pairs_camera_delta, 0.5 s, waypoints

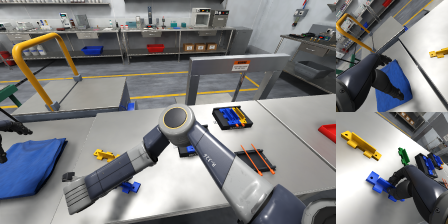R -197 291 550, 0 77 64, 31 -61 73, 2, tips 15 38 124, 24 56 126, 7 56 125, -10 40 63, -21 39 57. L -540 116 465, 0 77 64, 13 64 -76, 96, tips 15 12 123, 21 -106 124, 4 -106 125, -13 -107 122, -28 -104 102. Base. Camera 620, 0 -77 -64

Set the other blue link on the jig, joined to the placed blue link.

R: position x=+20 y=-68 z=-41 rotation rx=+0.0 ry=-12.3 rz=-10.3 grip=-2 thumb thumb_x=+1 thumb_y=+6 thumb_z=-2 index index_x=+0 index_y=-4 index_z=-1 middle middle_x=+0 middle_y=-4 middle_z=-2 ring ring_x=+0 ring_y=+1 ring_z=-5 little little_x=+1 little_y=+1 little_z=-3 | L: position x=+0 y=+0 z=+0 rotation rx=+0.1 ry=-0.1 rz=+0.1 | base forward=+0 left=+0 turn_left=+0.0
